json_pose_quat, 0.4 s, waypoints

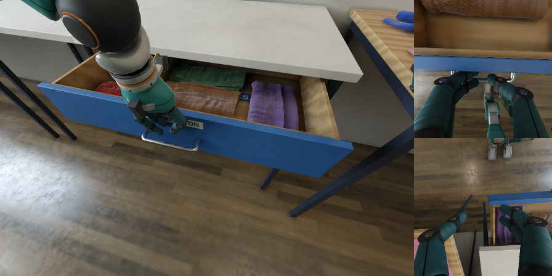R 408 -208 934, -1 0 -100, -2 100 0, 58, tips 0 -38 146, 12 37 147, -12 37 147. L 394 185 760, 22 1 -97, 1 -100 0, 14, tips 0 16 145, 12 -15 147, -12 -15 146. Base. Head 17 52. Camera 179 22 1041, 59 18 -78, 30 -96 0
{"right": {"position": [0.408, -0.208, 0.934], "rotation": [0.003, 0.009, -1.000, 0.000], "gripper": 0.058, "thumb": [0.000, -0.038, 0.146], "index": [0.012, 0.037, 0.147], "middle": [-0.012, 0.037, 0.147]}, "left": {"position": [0.394, 0.185, 0.760], "rotation": [0.003, -0.994, -0.004, -0.112], "gripper": 0.014, "thumb": [0.000, 0.016, 0.145], "index": [0.012, -0.015, 0.147], "middle": [-0.012, -0.015, 0.146]}, "base": [0.000, 0.000, 0.000], "head": [0.301, 0.901]}

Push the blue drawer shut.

{"right": {"position": [0.409, -0.208, 0.933], "rotation": [0.004, 0.009, -1.000, 0.000], "gripper": 0.059, "index": [0.012, 0.038, 0.147], "middle": [-0.012, 0.038, 0.147]}, "left": {"position": [0.441, 0.185, 0.759], "rotation": [0.003, -0.989, -0.003, -0.145], "gripper": 0.015, "index": [0.012, -0.018, 0.148], "middle": [-0.012, -0.015, 0.147]}}
